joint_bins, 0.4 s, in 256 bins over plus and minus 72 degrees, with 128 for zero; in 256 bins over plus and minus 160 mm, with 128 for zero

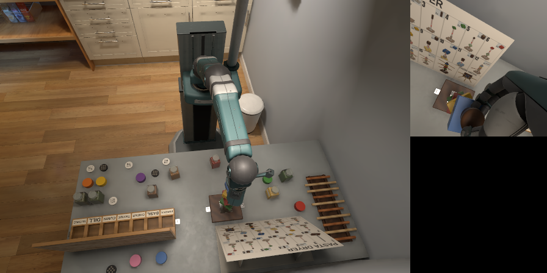R joints -2 48 43 89 21, 666 48 350, -57 19 -80, 75 -26 -60, 29, tips 16 25 124, 21 68 125, 4 70 125. Torso joints 696. Base. Camera 896 -115 1115, -50 9 -86, 11 99 3

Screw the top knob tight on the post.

130 115 151 119 205 36 128 128 128 128 128 128 128 128 128 128 128 128 128
